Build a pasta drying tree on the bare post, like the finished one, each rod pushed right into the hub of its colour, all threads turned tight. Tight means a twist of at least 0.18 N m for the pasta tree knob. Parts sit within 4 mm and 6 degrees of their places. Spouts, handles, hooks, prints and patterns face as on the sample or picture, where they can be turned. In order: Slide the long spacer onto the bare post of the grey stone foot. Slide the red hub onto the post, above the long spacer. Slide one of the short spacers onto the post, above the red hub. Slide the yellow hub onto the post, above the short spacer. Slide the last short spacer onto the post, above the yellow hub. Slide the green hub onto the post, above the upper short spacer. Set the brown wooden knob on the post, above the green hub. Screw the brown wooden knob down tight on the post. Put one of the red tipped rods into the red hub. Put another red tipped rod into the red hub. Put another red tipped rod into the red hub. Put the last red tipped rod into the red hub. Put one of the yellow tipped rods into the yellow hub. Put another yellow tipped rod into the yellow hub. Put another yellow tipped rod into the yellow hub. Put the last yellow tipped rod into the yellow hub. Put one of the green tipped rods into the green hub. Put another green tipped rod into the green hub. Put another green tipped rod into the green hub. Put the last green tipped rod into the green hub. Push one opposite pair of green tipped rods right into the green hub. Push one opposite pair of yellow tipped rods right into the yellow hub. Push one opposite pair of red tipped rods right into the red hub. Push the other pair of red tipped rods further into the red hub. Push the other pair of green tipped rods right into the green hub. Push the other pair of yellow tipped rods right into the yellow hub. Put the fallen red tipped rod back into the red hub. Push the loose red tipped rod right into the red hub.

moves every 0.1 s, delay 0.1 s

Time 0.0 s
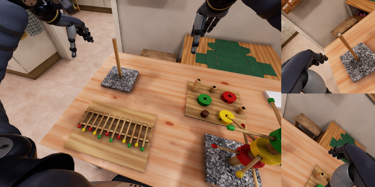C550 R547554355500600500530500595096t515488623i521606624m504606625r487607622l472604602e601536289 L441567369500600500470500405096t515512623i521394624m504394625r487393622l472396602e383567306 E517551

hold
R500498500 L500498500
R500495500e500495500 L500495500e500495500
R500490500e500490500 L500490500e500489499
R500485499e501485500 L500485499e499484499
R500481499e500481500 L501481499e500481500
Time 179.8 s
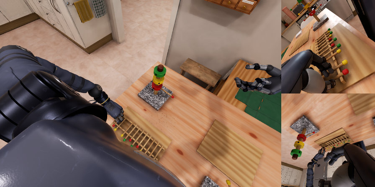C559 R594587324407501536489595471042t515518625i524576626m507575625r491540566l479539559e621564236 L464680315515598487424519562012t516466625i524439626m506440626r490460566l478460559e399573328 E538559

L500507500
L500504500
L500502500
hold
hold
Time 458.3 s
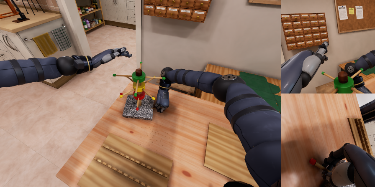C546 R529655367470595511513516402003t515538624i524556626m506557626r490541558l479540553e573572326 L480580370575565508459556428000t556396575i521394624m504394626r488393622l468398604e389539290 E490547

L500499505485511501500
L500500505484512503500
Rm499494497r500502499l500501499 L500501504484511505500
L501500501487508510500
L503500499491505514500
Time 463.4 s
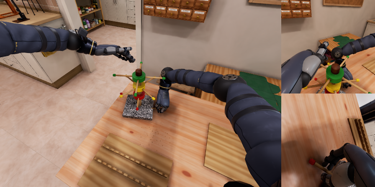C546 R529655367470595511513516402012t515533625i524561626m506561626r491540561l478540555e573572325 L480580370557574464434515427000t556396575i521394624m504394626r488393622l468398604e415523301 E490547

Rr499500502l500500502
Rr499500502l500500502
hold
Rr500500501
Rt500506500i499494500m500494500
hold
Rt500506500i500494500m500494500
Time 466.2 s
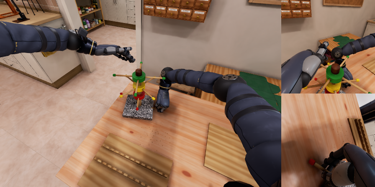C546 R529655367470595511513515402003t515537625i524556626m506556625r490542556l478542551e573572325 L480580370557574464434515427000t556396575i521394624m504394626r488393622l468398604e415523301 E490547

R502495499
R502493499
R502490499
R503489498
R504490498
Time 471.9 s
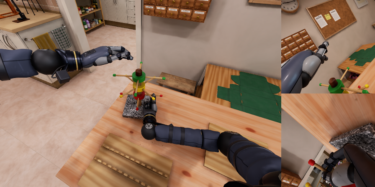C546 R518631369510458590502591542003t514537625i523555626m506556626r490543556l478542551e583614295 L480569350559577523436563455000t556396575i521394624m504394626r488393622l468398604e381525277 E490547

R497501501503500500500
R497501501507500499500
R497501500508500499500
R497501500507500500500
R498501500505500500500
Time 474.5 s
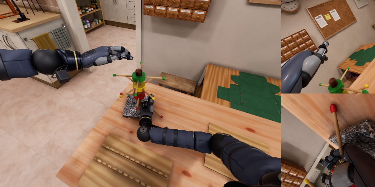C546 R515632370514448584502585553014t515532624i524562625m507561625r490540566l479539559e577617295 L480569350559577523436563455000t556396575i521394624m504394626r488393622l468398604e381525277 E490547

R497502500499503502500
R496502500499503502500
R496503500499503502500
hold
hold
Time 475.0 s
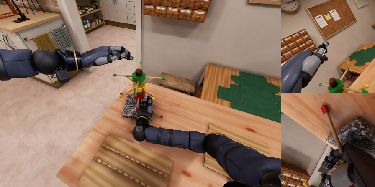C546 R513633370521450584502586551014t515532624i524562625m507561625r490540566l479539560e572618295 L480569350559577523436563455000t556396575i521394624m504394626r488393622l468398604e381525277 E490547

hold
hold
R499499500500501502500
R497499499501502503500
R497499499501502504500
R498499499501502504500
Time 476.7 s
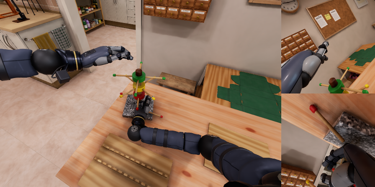C546 R511632368531450581496584553014t515532624i524562625m507561625r490540566l479539560e567620294 L480569350559577523436563455000t556396575i521394624m504394626r488393622l468398604e381525277 E490547

R512491489491491487500
R512491488491491487500
R512490487491491488500
R511489487491490489500
R503492489496486499500
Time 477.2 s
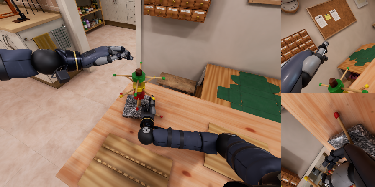C546 R516627362507461592508592539014t515532624i524562625m507561625r490540566l479539560e583615294 L480569350559577523436563455000t556396575i521394624m504394626r488393622l468398604e381525277 E490547

R494496492502483512500
R489503494502481518500
R487508495500480518500
R486510495497480517500
R486511495494480516500
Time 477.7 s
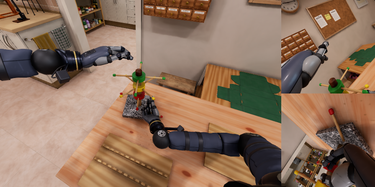C546 R512627357484461591479591536014t515532624i524562625m507561625r490540566l479539560e597608290 L480569350559577523436563455000t556396575i521394624m504394626r488393622l468398604e381525277 E490547

R487512495492480515500e517486498
R488512495490480515500
R488513495488480513500
R489513494486480511500
R492512494485480510500
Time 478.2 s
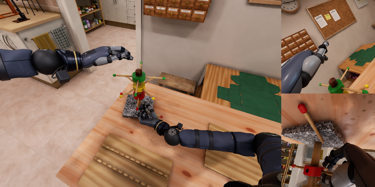C546 R504634354461468586445584506014t515532624i524562625m507561625r490540566l479539560e606603288 L480569350559577523436563455000t556396575i521394624m504394626r488393622l468398604e381525277 E490547

R493512494483481508500
R496512494482481505500
R498510494481482503500
R502509494479483500500
R505507495479483498500
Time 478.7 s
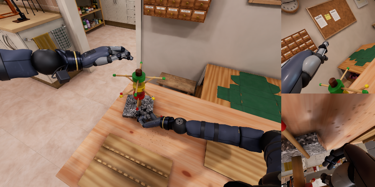C546 R500641350435488575441570460014t515532624i524562625m507561625r490540566l479539560e609598289 L480569350559577523436563455000t556396575i521394624m504394626r488393622l468398604e381525277 E490547

R509505497479485495500
R512503499478487491500
R516499500478489488500
R518496501479490487500
R521493503480492485500
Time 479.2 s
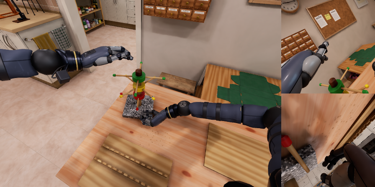C546 R504645348419520556461552425014t515532624i524562625m507561625r490540566l479539560e609581302 L480569350559577523436563455000t556396575i521394624m504394626r488393622l468398604e381525277 E490547

R522491505480494483500
R523488507480496482500
R522487509481497481500
R521488510482498480500
R520490511482500480500
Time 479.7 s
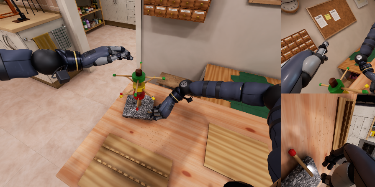C546 R518641350429564529484524404014t515532624i524562625m507561625r490540566l479539560e604567311 L480569350559577523436563455000t556396575i521394624m504394626r488393622l468398604e381525277 E490547

R516497511482501479500
R511507511483501480500
R504517508488501485500
R498523503492501490500
R497519501496500494500
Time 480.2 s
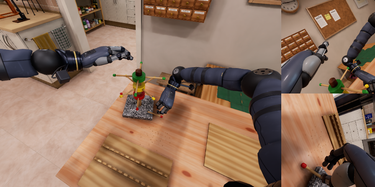C546 R527643354456590505486499401014t515532624i524562625m507561625r490540566l479539560e589564321 L480569350559577523436563455000t556396575i521394624m504394626r488393622l468398604e381525277 E490547

R498511500
R499505499500500499500
R500501500
hold
hold
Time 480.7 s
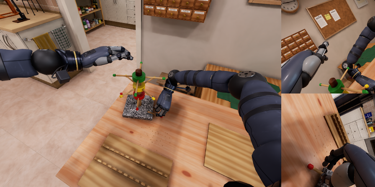C546 R526649354461592501486495401014t515532624i524562625m507561625r490540566l479539560e583567323 L480569350559577523436563455000t556396575i521394624m504394626r488393622l468398604e381525277 E490547

R499502500
R498504500t500504499i499497499m499498499l500500499
R496507500500499500500t500501500i500499500m500499500l501500500
R496509500500498500500t500504499i499498499m500498499
R496509500t500508498i499496499m500496499r500500498l500501498
R496508500t501512496i499494498m499494498r500500497l500500497
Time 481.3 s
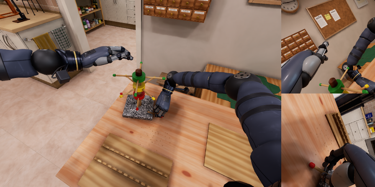C546 R525651354461592500488495401011t515534624i524560625m506560625r490540566l479539559e581569324 L480569350559577523436563455000t556396575i521394624m504394626r488393622l468398604e381525277 E490547

R497506500t501509497m500496499r500500497l501500497
R498504500t499492503i501504502m500504502r500500502l500500502
Rt499489503i501505502r500500502l500500502
Rt499488503i501505502m500505502
Rt500495501i500502500m500502500r500500501l500500501
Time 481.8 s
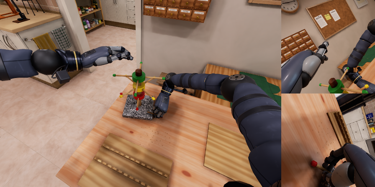C546 R524654355461592500488495401005t515538623i523558625m506558625r490540564l479539558e579571324 L480569350559577523436563455000t556396575i521394624m504394626r488393622l468398604e381525277 E490547

Rt500501500i500500499m501500500
Ri500499500m500499500
hold
R500500500
R500500499
hold
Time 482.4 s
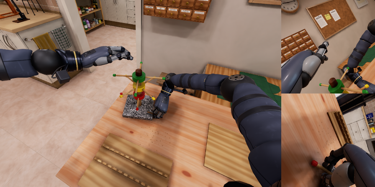C546 R524654355461592500488495401012t515533624i524560626m506560626r490540566l479539559e579571324 L480569350559577523436563455000t556396575i521394624m504394626r488393622l468398604e381525277 E490547

hold
hold
Rt500505500i500494500m500495500
hold
Rt500505500i500493499m500494500
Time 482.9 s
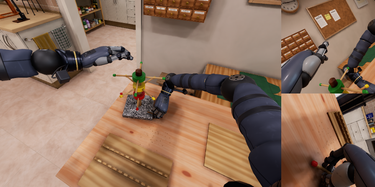C546 R524654354461592500488495401007t515535624i524558626m506558626r490540566l479539559e579571324 L480569350559577523436563455000t556396575i521394624m504394626r488393622l468398604e381525277 E490547

Rt500501499i500497499m500499499
Rt501506498i499496498m500498498r500501499l500500499
Rt501511496i499495498m500496497r500500497l500500497
Rt502512496m500495498l501500497
Ri499495498r500500497
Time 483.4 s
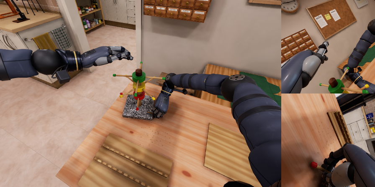C546 R524654354461592500488495401004t515537624i524555625m507556625r490540564l478539558e579571324 L480569350559577523436563455000t556396575i521394624m504394626r488393622l468398604e381525277 E490547

Rr500500497l501501498
Rr500500497l501501498
Rr500500497l500500498
Rr500500497l500500498
hold
Rr499501498l500501498
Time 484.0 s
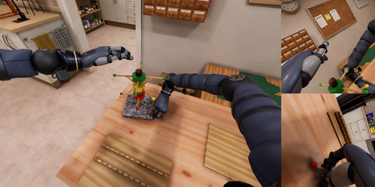C546 R524654354461592500488495401003t515537624i524555625m507556625r491540559l479540553e579571324 L480569350559577523436563455000t556396575i521394624m504394626r488393622l468398604e381525277 E490547

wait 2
Rr500501499l500501499
hold
R501499500
R501497500m499494497r500501499
R502495500
R502494500
R503492500
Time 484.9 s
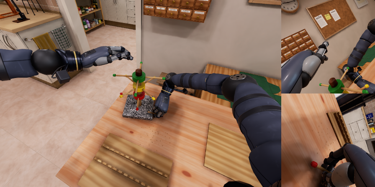C546 R524653354461592500488495401003t515537624i524555625m506556625r490542556l478542551e580570324 L480569350559577523436563455000t556396575i521394624m504394626r488393622l468398604e381525277 E490547

R505490500
R505489500
R504490499
R503493499
R502496500
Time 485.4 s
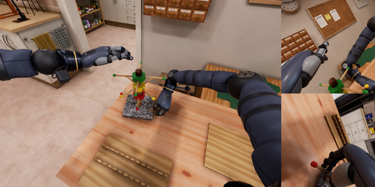C546 R526648354461592500488495401003t515537624i524555625m506556625r490542556l478542551e583567323 L480569350559577523436563455000t556396575i521394624m504394626r488393622l468398604e381525277 E490547

R501498501
hold
hold
hold
R499494498503500503500
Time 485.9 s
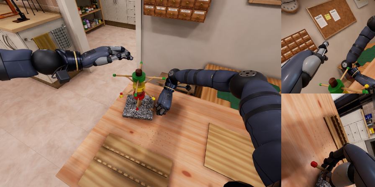C546 R527647354461592500488495401003t515537624i524555625m506556625r490542556l478542551e584566323 L480569350559577523436563455000t556396575i521394624m504394626r488393622l468398604e381525277 E490547

R498489496506500507500
R497490489511500512500
R494494482516501517500
R490498479518502519500
R488502480518502519500
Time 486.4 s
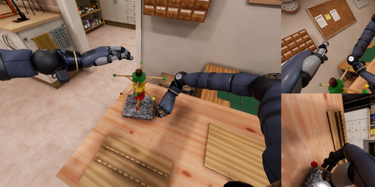C546 R523643350443580518486513402003t515537624i524555625m506556625r490542556l478542551e597564317 L480569350560577523436563455000t556396575i521394624m504394626r488393622l468398604e381525277 E490547

R487503482518502519500
R487503485519503518500
R488501489520505517500
R489499492520507516500
R490497495520509514500
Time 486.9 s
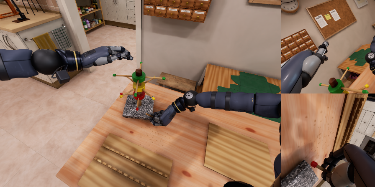C546 R516642343424545547471540413003t515537624i524555625m506556625r490542556l478542551e613570303 L480569350559577523436563455000t556396575i521394624m504394626r488393622l468398604e381525277 E490547

R492496499521510511500
R495495504522512508500
R497493507521514506500
R500492509521515503500
R502492511521516500500
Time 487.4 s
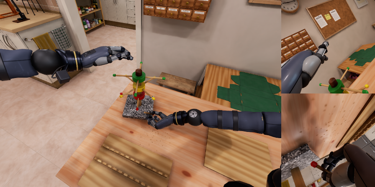C546 R513638345433509574446563444003t515537624i524555625m506556625r490542556l478542551e619578292 L480569350559577523436563455000t556396575i521394624m504394626r488393622l468398604e381525277 E490547

R503493512520517498500e496503505
R505493514519517496500e492505508
R507494515518518493500e490507510
R508495517517518492500
R508496517516519490500
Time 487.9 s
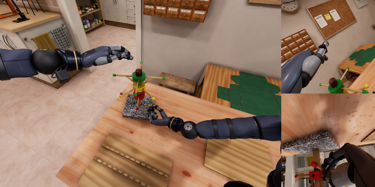C546 R516633353459482589442581489003t515537624i524555625m506556625r490542556l478542551e616581294 L480569350559577523436563455000t556396575i521394624m504394626r488393622l468398604e381525277 E490547

R508497517515519489500
R508498518513519488500
R508499519512520488500
R506500518510521487500
R503500518508521486500
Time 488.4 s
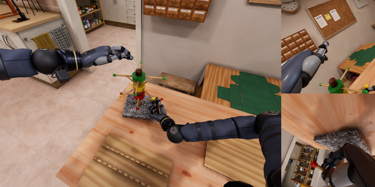C546 R522631363486464592465589529003t515537624i524555625m506556625r490542556l478542551e605589300 L480569350559577523436563455000t556396575i521394624m504394626r488393622l468398604e381525277 E490547

R500500516506521486500
R496500512504519487500
R494500506501514491500e471509511
R495499501500508495500
R497499499
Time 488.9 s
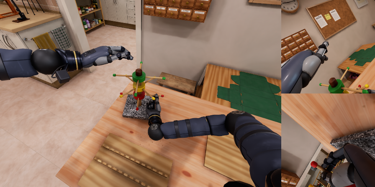C546 R522631369507458590497591542003t515537624i524555625m506556625r490542556l478542551e588598307 L480569350559577523436563455000t556396575i521394624m504394626r488393622l468398604e381525276 E490547

R499500499500501499500
hold
hold
R499500501
R498500501500501501500
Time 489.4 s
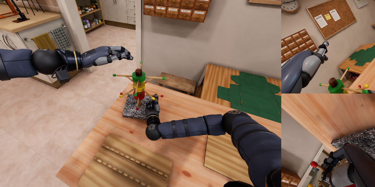C546 R521631369508458590499591542003t515537624i524555625m506556625r490542556l478542551e586599308 L480569350559577523436563455000t556396575i521394624m504394626r488393622l468398604e381525277 E490547

R498499501
hold
R499500500
hold
R500500500
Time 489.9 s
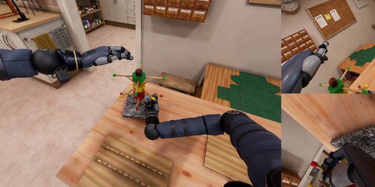C546 R520631369509458590499591543003t515537624i524555625m506556625r490542556l478542551e585599308 L480569350559577523436563455000t556396575i521394624m504394626r488393622l468398604e381525277 E490547

hold
Ri498494498m500495498r500501500
R499500500
R498500500
R497500500
R497500500
R497500500503500499500
R497501501506500499500
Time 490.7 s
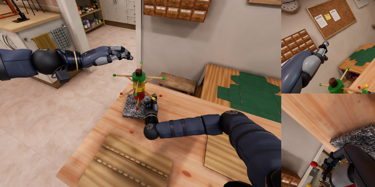C546 R519631369509458590499590543003t515537624i524555625m507556625r490543556l478542551e584600309 L480569350559577523436563455000t556396575i521394624m504394626r488393622l468398604e381525277 E490547

R497501501508500499500
R498500500508499499500
R498500500
hold
hold
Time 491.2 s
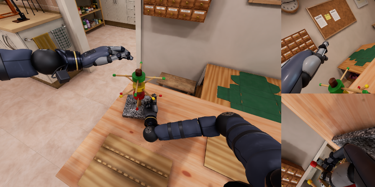C546 R519631370508448585501585553003t516537624i524555626m507556625r490543556l478542551e581602308 L480569350559577523436563455000t556396575i521394624m504394626r488393622l468398604e381525277 E490547

R498499499497500501500
R497499499494500501500
R497498500492500501500
R497497500492500501500
R497498499495499500500
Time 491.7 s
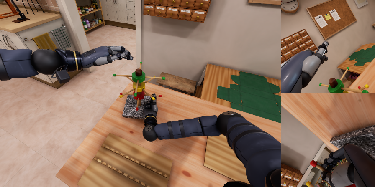C546 R518631369508453588500588547003t516537624i524555626m507556625r490543556l478542551e582601308 L480569350559577523436563455000t556396575i521394624m504394626r488393622l468398604e381525277 E490547

hold
R498499500
Rt498511497i499494498
hold
R499499500
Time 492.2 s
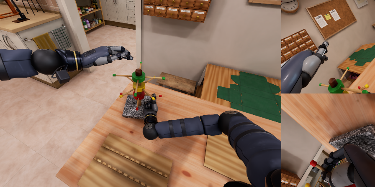C546 R518631369508458590500591542003t517537624i524555626m507556625r490543556l478542551e583600309 L480569350559577523436563455000t556396575i521394624m504394626r488393622l468398604e381525277 E490547

R500499500
R501499500
R501499500
hold
hold
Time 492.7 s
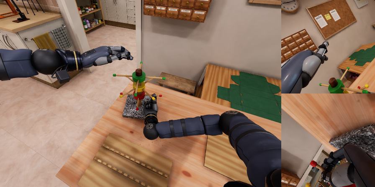C546 R519631369508458591499591542003t516537624i524555626m507556625r490543556l478542551e584600308 L480569350559577523436563455000t556396575i521394624m504394626r488393622l468398604e381525277 E490547

R501500500
hold
R502500500
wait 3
R502500500
hold
hold
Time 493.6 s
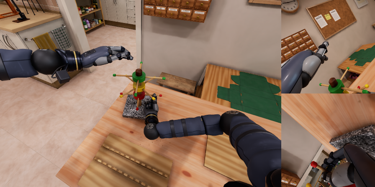C546 R519631369508458590499591542003t514537624i524555626m507556625r490543556l478542551e584600308 L480569350559577523436563455000t556396575i521394624m504394626r488393622l468398604e381525277 E490547

hold
hold
R500500500
R499500500
R498500500
R497500500
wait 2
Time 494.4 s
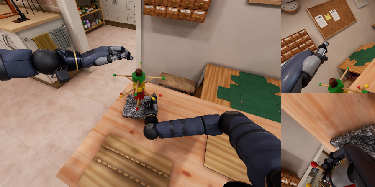C546 R519631370508458590500591542003t515537624i524555626m507556625r490543556l478542551e584600308 L480569350559577523436563455000t556396575i521394624m504394626r488393622l468398604e381525277 E490547

Rt501508497i499496498m499496498
Rt500503499i500499499m500499499
Rt500499500i500501500m500501500
Rt500498500i500502500m500502500
Rt500497500i500503500m500503500
R499500500t500496500i500504500m500504500
Rt500497500i500505500r500499501l500499501
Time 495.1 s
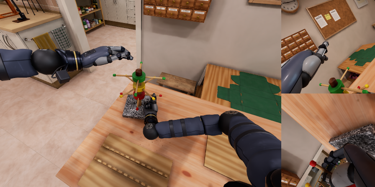C546 R518631369508458591499591542009t515534624i525558625m507559625r490543556l478542551e583600308 L480569350559577523436563455000t556396575i521394624m504394626r488393622l468398604e381525277 E490547

Ri499503500r500498504l500498504
Rl500499503
Rr500499507l501498503
Ri500499500l501499504
Rr500500504l501499504
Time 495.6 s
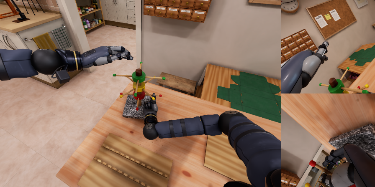C546 R518631369508458590499591542015t515532624i524562625m507561625r490541561l478540555e583600308 L480569350559577523436563455000t556396575i521394624m504394626r488393622l468398604e381525277 E490547

Rr500500502
Rl500500502
Rr500500501
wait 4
R499499500
hold
R499500500
